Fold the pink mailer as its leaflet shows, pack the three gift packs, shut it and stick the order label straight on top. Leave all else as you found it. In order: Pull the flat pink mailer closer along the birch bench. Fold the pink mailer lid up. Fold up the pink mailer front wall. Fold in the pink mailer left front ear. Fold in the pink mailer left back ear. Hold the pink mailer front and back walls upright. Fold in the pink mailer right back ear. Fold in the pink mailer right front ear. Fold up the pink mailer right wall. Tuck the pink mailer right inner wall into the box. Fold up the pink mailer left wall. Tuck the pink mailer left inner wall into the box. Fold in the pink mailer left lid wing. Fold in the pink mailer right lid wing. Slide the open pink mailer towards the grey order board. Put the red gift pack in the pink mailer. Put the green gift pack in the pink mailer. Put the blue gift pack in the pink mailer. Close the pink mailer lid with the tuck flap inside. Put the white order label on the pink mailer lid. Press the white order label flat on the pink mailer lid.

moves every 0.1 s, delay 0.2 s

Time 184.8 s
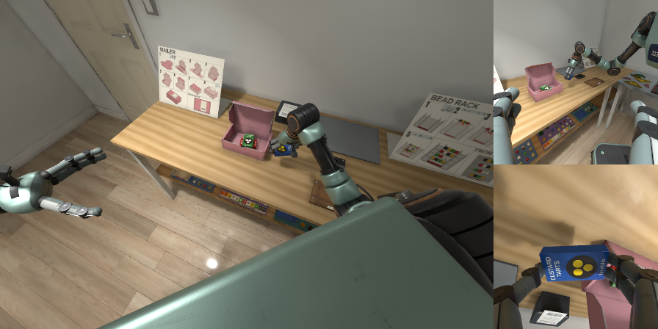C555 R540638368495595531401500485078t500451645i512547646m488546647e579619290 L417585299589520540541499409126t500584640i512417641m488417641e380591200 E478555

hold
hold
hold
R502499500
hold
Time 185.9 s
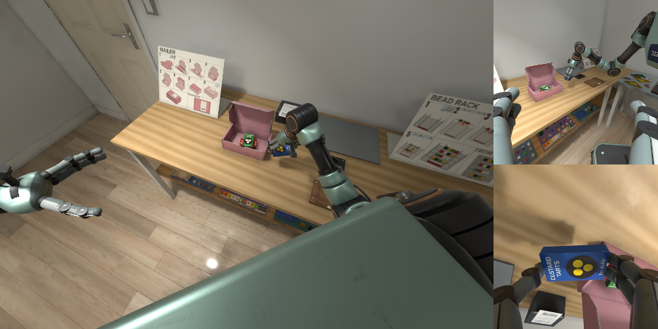C555 R540639369496595531401500486078t500451645i512547646m488546647e574620291 L416585299589521540541499409126t500584640i512417641m488417641e379592200 E478555

R449501521500510499500
R451501522501510500500
R454502525501510500500
R461504531501509500500
R470507536501506500500
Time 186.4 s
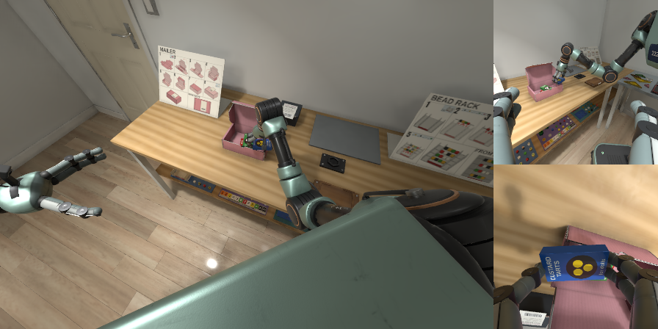C555 R515640381501595530400500504078t500451645i512547646m488546647e539617297 L417585299589520540541499409126t500584640i512417641m488417641e380591200 E478555

R485517536
R498525532501501501500
R505523518
R504515506
R502507500
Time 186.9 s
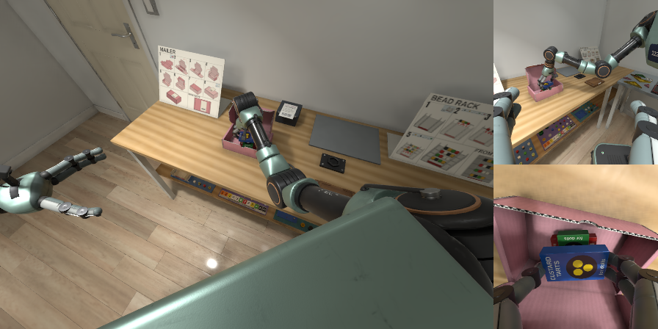C555 R504649398504595530401501512078t500451645i512547646m488546647e533607308 L417585299589520540541499409126t500584640i512417641m488417641e380591199 E478555

hold
hold
hold
Rt500515500i500490500m500488500 Lt500504497i500496497m500496497
Rt500505500i500497500m500496500 Lt500506496i500494496m500494496
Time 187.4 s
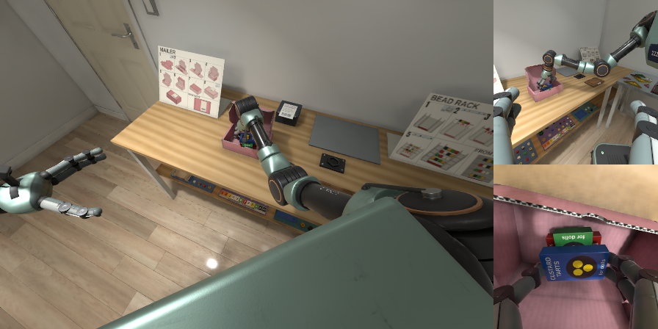C555 R504652399503595531401500512078t500451645i512547646m488546647e533608308 L417585299589520540541499409126t500584640i512417641m488417641e379591200 E478555

Rt500499500i500501500m500501500 Lt500506496i500494496
Rt500498500i500502500m500502500
Rt500497500i500503500m500503500
Rt500496500i500504500m500504500
R501499499t500491500i500509500m500509500
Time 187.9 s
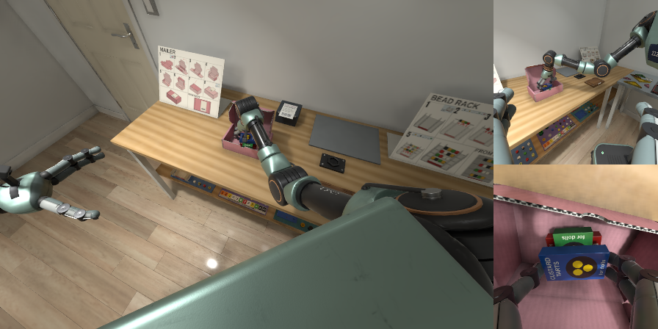C555 R504652398503595531401500512083t500448645i512549646m488548647e533608308 L417585299589520540541499409126t500590636i512412638m488412637e379591200 E478555

Rt500494500
Ri500505500
hold
hold
hold
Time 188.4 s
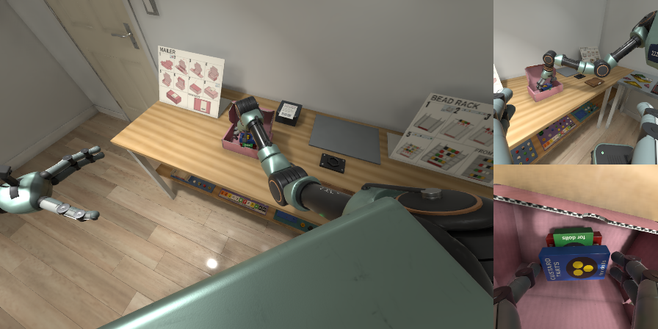C555 R504652398504595531401500512099t500441646i512557646m488557647e533608308 L417585299589520540541499409126t500590636i512411637m488411637e379591200 E478555

R501497499
R501486498
R501474493
R504472476
R510479457
R527487453
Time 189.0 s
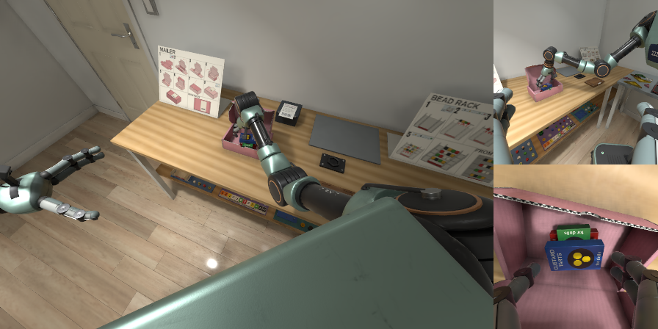C555 R505644394503595531401499512099t500441646i512557646m488557647e533610305 L417585299589520540541499409126t500590636i512411637m488411637e379591199 E478555

R546492458499501500500
R558495466
R562496468498502502500
R545493472496507511500
R523489474494514521500
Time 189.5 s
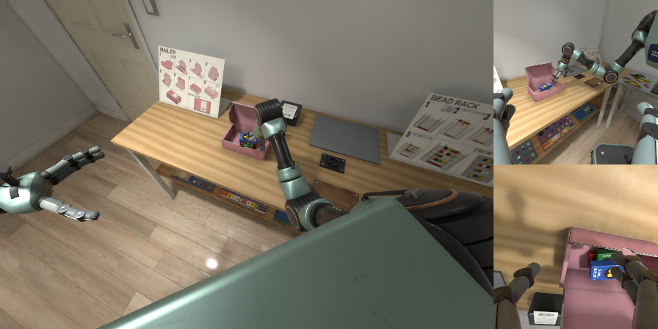C555 R527639374502595531401498513099t500441646i512557646m488558647e554622292 L417585299589520540541499409126t500590636i512411637m488411637e379591200 E478555

R498486479491518526500
R481486483488519528500
R474485486486520528500
R474484485484520527500
R477484484481519525500
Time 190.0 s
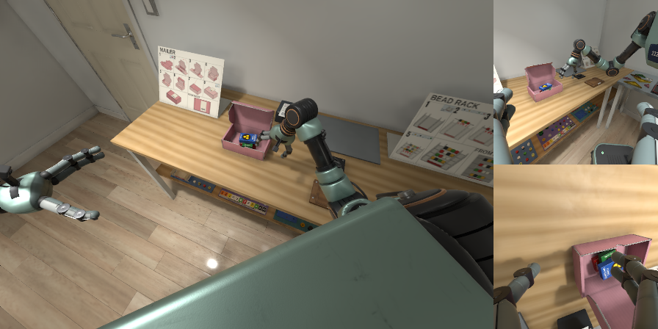C555 R524632363468593520419463545099t500441646i512557646m488558647e579618293 L416585299589520540541499409126t500590636i512411637m488411637e379592200 E478555

R479484483479519525500
R481484484477519523500
R482484484475518522500
R485485484474517520500
R487485484473516518500
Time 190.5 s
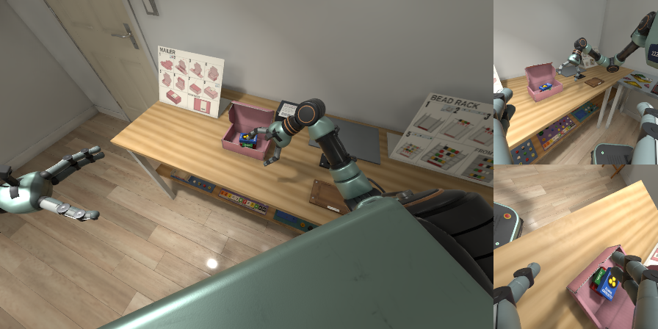C555 R512624354436577504459462583099t500441646i512557646m488558647e589614293 L416585299589521540541499409126t500590636i512411637m488411637e379591200 E478555

R489485485471515517500
R491484486470514516500
R493484488469513515500
R495484489470512514500
R495483489469512514500
